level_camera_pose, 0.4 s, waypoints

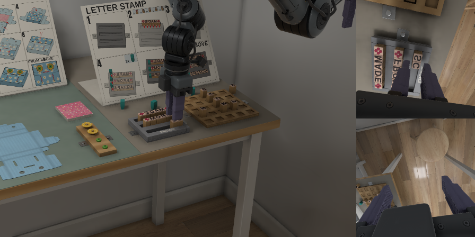R 494 477 1453, 0 100 0, 51 0 -86, 94. L 25 736 1443, 0 100 0, 50 0 -86, 24. Base. Camera 794, 2 46 89, 100 -5 0
R624619613500600500551500414094 L506684611500600500550500414024 B500500500

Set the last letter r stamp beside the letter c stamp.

L536682635500600500551500414024
